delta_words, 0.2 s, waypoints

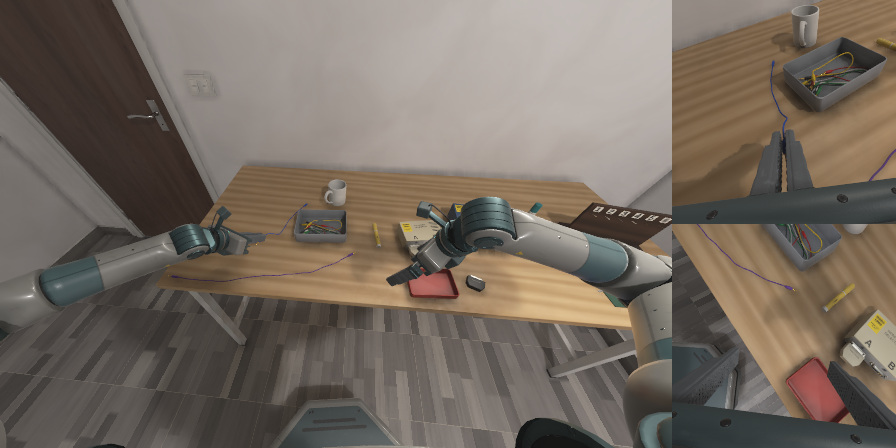R 193 503 345, -22 92 31, 73 -6 68, 128. L -265 590 520, 34 67 65, 88 0 -47, 6. Base. Camera 673, 0 71 70, 100 0 0

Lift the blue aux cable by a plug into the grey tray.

R right 0 tipaway 0 L right 22 up 54 away 52 cw 1 close 6 B500500500
